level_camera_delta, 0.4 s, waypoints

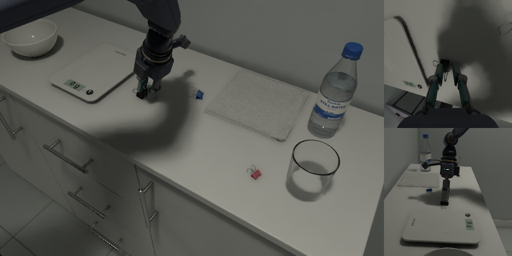R -118 505 624, -27 93 23, 72 36 -60, 21. Camera 1329, -1 72 70, 100 1 0

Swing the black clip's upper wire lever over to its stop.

R493459506477500473479
